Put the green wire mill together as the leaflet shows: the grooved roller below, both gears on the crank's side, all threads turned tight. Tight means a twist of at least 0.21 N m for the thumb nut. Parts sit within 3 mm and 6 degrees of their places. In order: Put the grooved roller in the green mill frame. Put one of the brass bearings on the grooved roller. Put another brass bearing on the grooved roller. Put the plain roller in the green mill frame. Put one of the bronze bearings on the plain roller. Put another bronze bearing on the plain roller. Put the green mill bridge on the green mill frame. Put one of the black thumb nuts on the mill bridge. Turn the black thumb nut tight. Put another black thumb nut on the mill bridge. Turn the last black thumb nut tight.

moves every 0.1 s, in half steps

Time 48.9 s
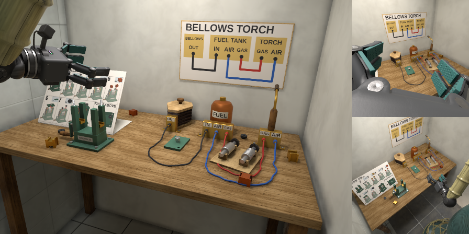C520 R447528420568511573566535433112e483428363

hold
B499500504
B498500513
B497500526
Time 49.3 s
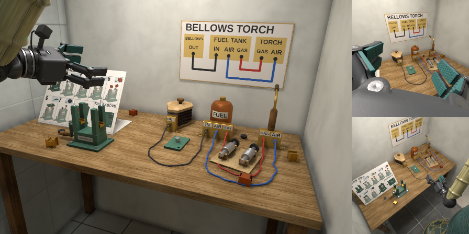C520 R444528421566511575568535435112e482428364

R496500502 B495500540
B493500551
B491500560
B490499567
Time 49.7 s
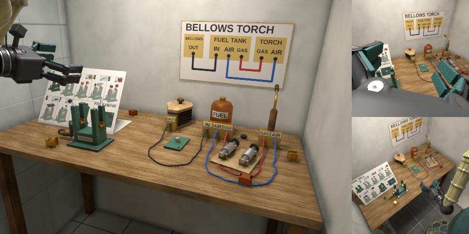C520 R422528426553511584577535447112e471429375

B490499573
R497500501 B489499575
B489499574
B490499571
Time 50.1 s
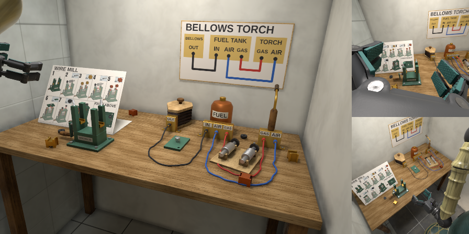C520 R395528428535511593586535463112e450429389

B491499566
B491499559
B493500549
R501498498 B495500538
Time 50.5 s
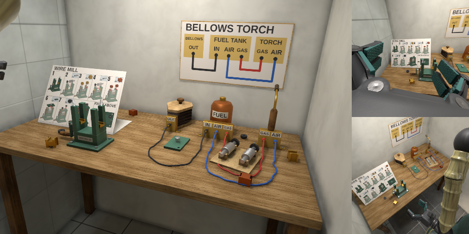C520 R369528424516511598592535481112e432429397

R504500500 B496500526
B498500513
R503500499
hold
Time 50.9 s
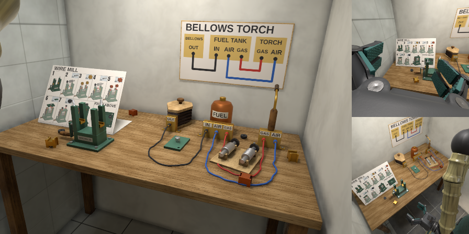C520 R365528423513511599592535484112e428429398

hold
hold
R529510506488510493500
R564520513477520484496
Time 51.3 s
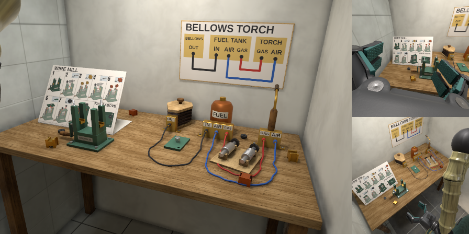C520 R370530424518517597593530478112e430429399

R597528521467528473500
R615536526460532466496e576496495
R623538525457532462500e572496492
R626538523458530458496
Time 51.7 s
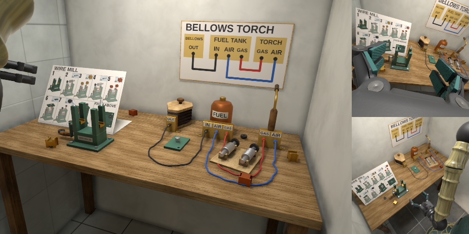C520 R395537430545534582588496453103e446428398

R628538524455526454500e536490487
R628538524455522451497e501472475
R626536523456516450500e497482482
R624534524454512449496
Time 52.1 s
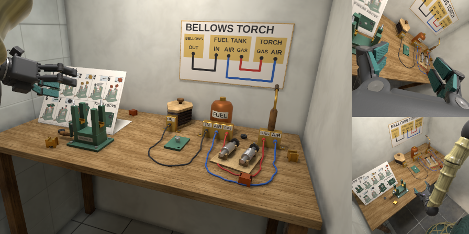C520 R422546435569536562571449451095e450425395

R628536524450508451500
R628536524448504454497
R625534522444500461500
R623532521439502465496
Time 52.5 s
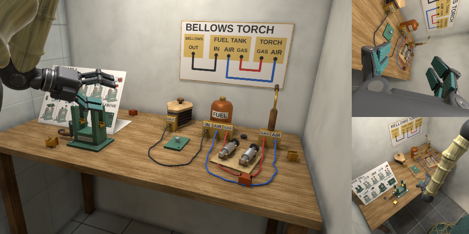C520 R450554440582534546547415478088e456428396

R625534522437506476500
R625538522436514487497
R626538520439526500500
R624536519444536511496
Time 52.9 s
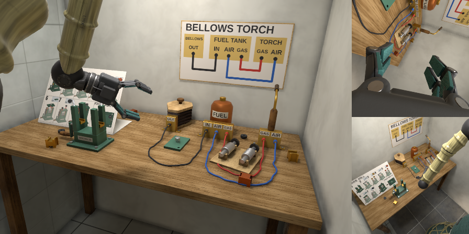C520 R477562445589543515542410514080e470432397

R624534519454544521500
R622538518465550528497e622556492
R623538516479552531500
R623538516489552533496
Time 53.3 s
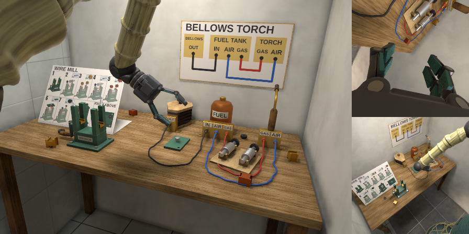C520 R504570449574561471566426513073e495444395

R623536516500550535500
R623538516510546537497
R623538516520542536500
R624538519528538535496
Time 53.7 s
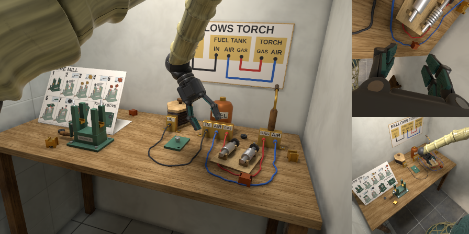C520 R531578454541581457583448481065e521458385

R622538518535534535500
R621536520543530533497
R620536519550526530500
R613534517551522528496
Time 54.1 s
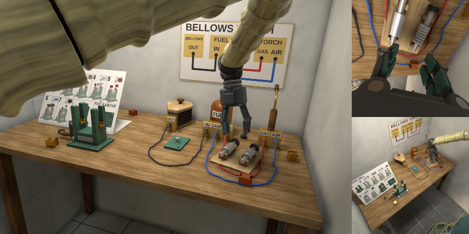C520 R558587458510597480585481450058e543472366

R587526515545516523500
R558516512534508514500
R527504509520504505500
hold
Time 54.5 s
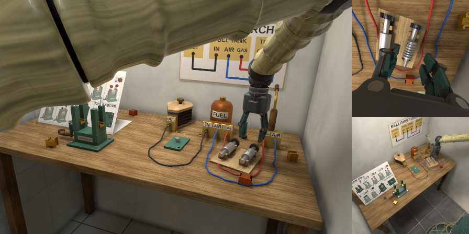C520 R571590460499600500582501443056e554481353

hold
hold
hold
hold
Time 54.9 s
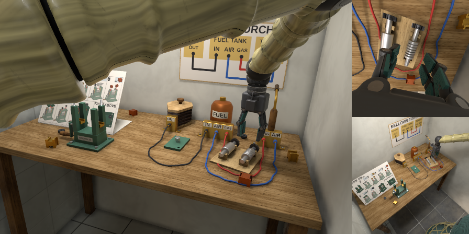C520 R569590460500600500582500443056e554481352

hold
R497500501
hold
hold
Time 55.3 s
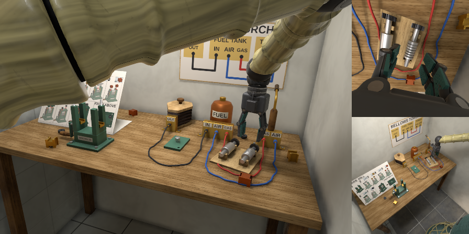C520 R569590460500600500582500443056e554481352

hold
hold
R500518500
R498534499
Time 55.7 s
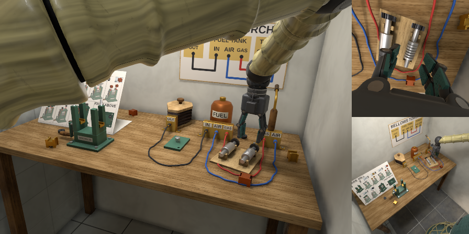C520 R569593460500600500582500443056e554481353

R498546499
R500548500
R499550497
R498548499
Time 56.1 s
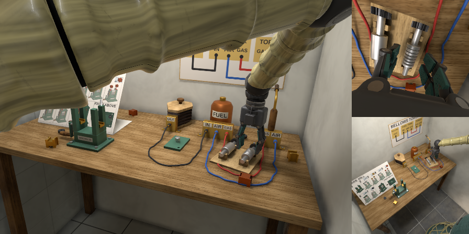C520 R570604460500600500582500443056e554486356

R498542499
R498532499
R499516497
R498502499
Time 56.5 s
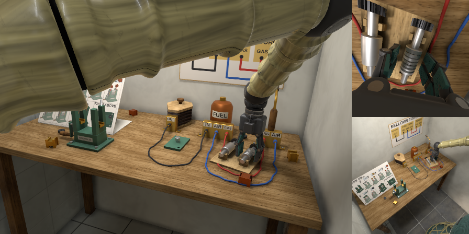C520 R570610460500600500582500443056e554490358

hold
R497498501500500500469
hold
hold
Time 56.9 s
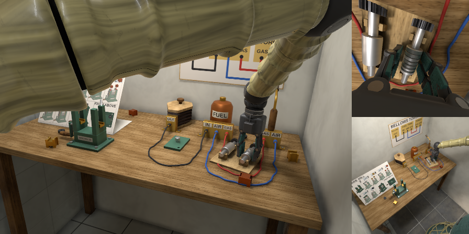C520 R570610460500600500582500443034e554490358

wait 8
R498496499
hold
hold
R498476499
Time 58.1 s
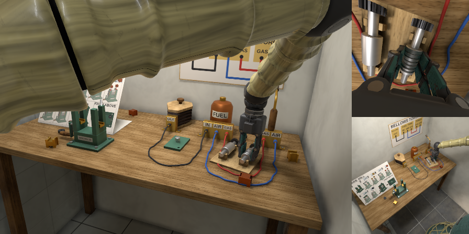C520 R569610460500600500582500443034e554490357

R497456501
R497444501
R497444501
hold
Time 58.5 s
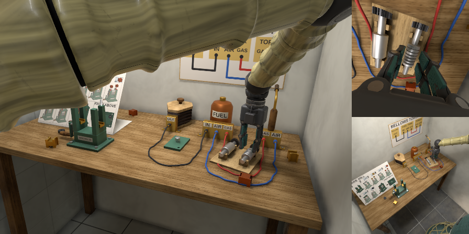C520 R569599460500600500582500443035e554485354

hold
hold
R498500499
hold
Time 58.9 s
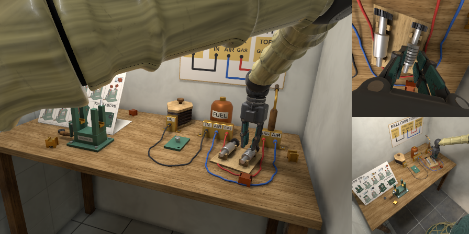C520 R570599460500600500582500443025e554485354

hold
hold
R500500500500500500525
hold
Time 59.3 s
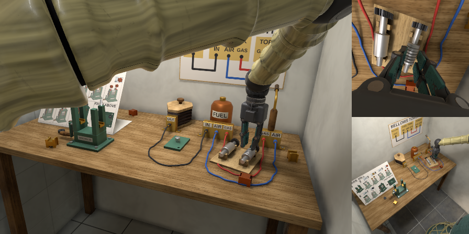C520 R570599460500600500582500443026e554485354

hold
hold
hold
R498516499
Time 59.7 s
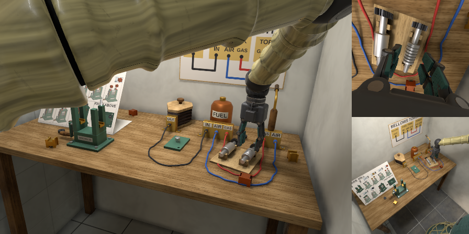C520 R569599460500600500582500443050e554485354

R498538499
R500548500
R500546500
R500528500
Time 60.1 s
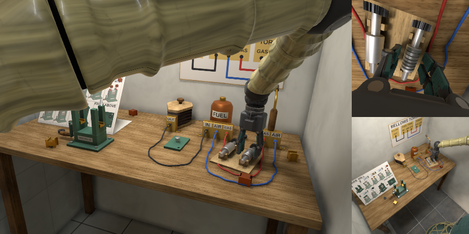C520 R570608460500600500582500443050e554489357

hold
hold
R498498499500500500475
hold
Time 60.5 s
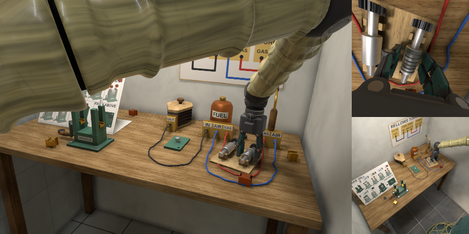C520 R570609459500600500582500443046e554490357

hold
hold
hold
hold
R497470501
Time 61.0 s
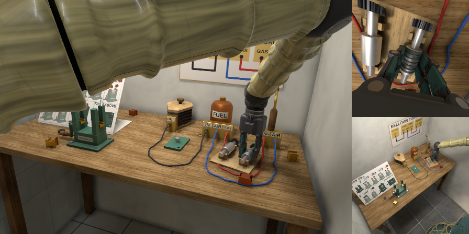C520 R570609459499600500582500443033e554490357

R489440503501496498500
R462414509501488498500
R428402515500480500500
R405410522500472500500
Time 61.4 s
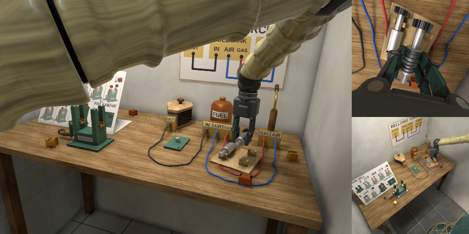C520 R560592461500600500588500452033e553482354

R391424525500466500500
R382434524500462500500
R382440524500460500500
R381446526500458500500
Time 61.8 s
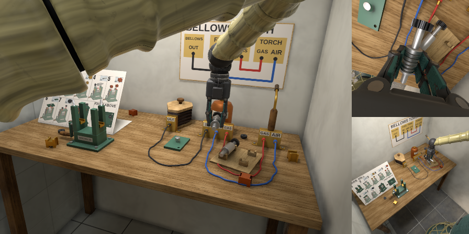C520 R535579467501600500598500480033e549473357

R378448527499454502500
R376450528499452502500
R377454526500452500500
R377456526502450501500
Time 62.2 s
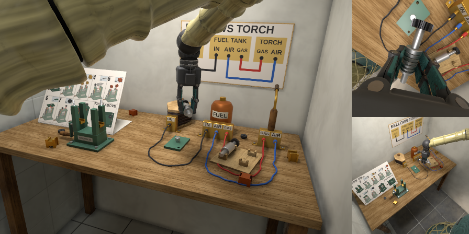C520 R508570472501600500599500516033e542467365

R376458528502450501500
R376462528500450500500
R374464526500450500500
R374466526502450501500
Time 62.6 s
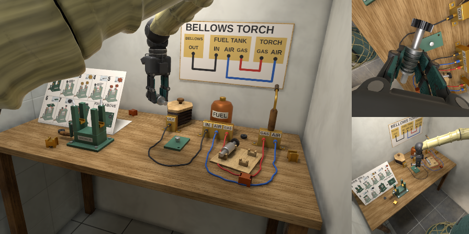C520 R481563478501600500585499552033e532463376

R374470526502452501500
R375472525499454502500
R374474526499456502500
R374478526502458501500
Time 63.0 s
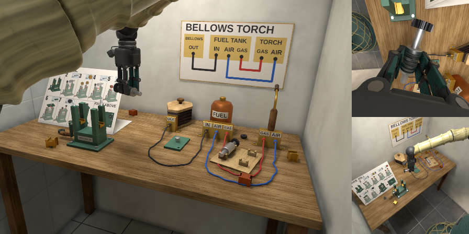C520 R454558484500600500562500578033e520461388

R374482526502460501500
R374488526502464501500
R374496526502470501500
R382514524500476500500
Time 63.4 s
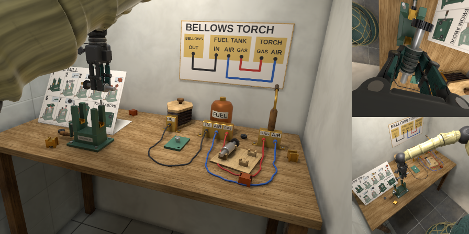C520 R426557489500600500540500592033e504462401

R398528522500480500500
R436540513e455520536
R475540506502498501500e480516518
R498524499e499512506
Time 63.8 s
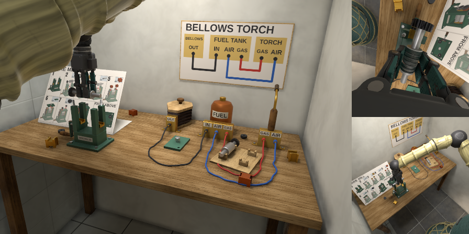C520 R414566492500600500534500594033e493466410

Re502504501
hold
hold
hold
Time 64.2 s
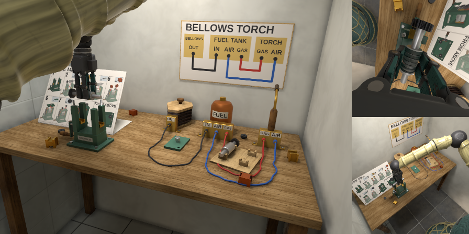C520 R414566492500600500534500594033e493467410

hold
R503496499
R503496499
hold
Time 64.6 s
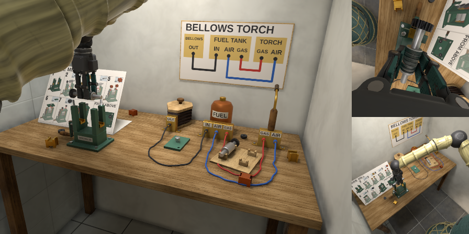C520 R415566492500600500534500594033e493467410

hold
hold
R499510495499498502500
R499526490
R500544493
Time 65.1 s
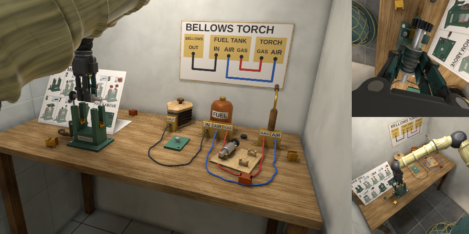C520 R415569491500600500533500594033e494469411

R499556497
R498564499
R500562500
R501552498
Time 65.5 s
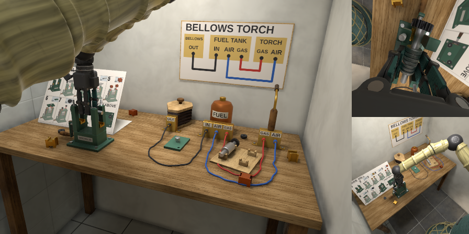C520 R415584491500600499533501594033e493476414

R500536500
R498516499
hold
hold
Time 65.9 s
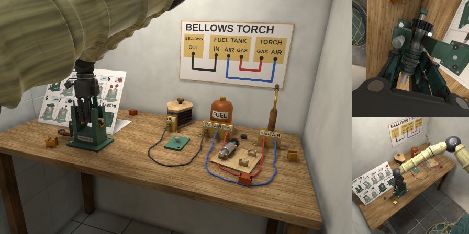C520 R415589491500600500533500594033e493479415

hold
R500496500
hold
R498496499
hold
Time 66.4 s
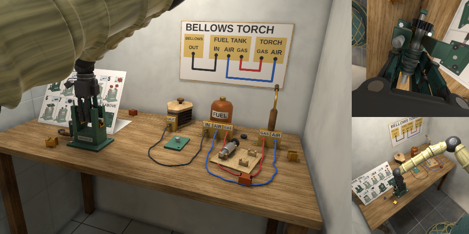C520 R415589491500600500533501594033e493479415

R498496499
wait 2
R500498500
R500502500
R500504500
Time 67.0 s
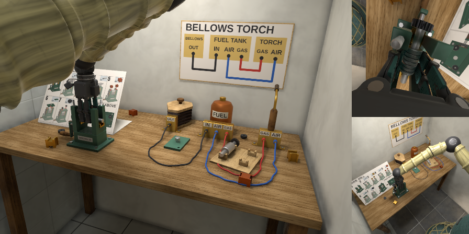C520 R415590491500600500533501594033e493479415

R498506499
R498506499
R498506499
R500506500
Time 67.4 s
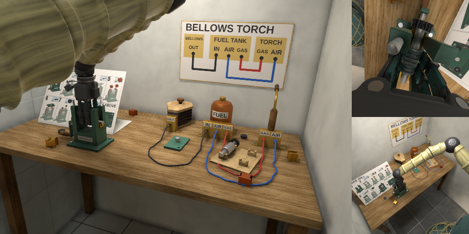C520 R415592491500600500533501594033e492481416

R500508500
R500504500500500500500
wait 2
R500496500
hold
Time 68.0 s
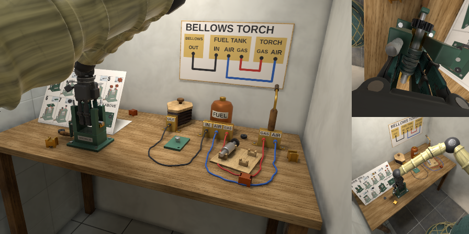C520 R415593491500600499533501594033e492481416

hold
hold
R500500500500500500513
hold
hold
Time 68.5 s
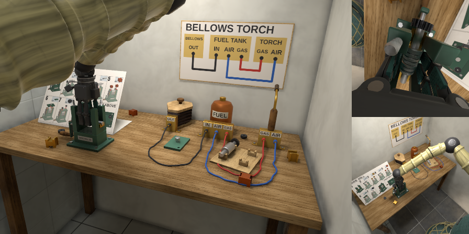C520 R415593491500600499533501594047e492481416

hold
R498490499
R498464499
R500436500
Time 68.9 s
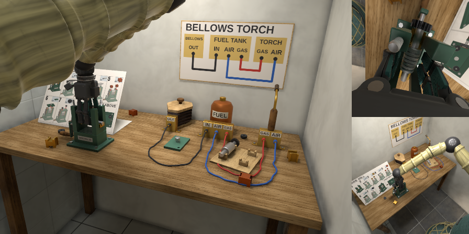C520 R415590491500600499533501594047e493479415

R501414498
R500404500500500500508
R500412500
R498434499
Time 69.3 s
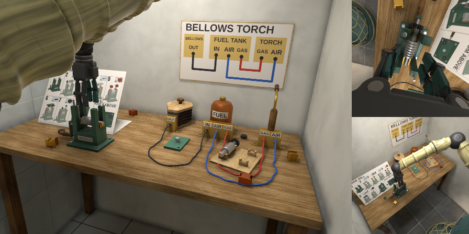C520 R415570491499600500533500594055e494470411

R498468499
R500494500
hold
hold
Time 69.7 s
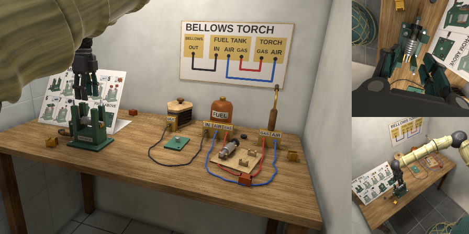C520 R415566491500600499533501594054e495468410

hold
hold
hold
R496498500
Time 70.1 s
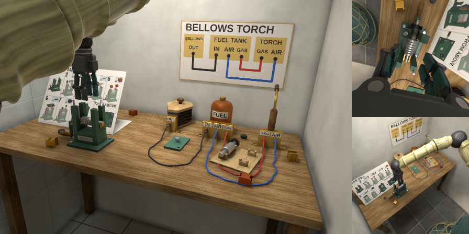C520 R415566491500600499533501594054e495468410

R478496498500494500500
R444490492500484500500
R406484485501474498500
R382480478501468498500e438502528
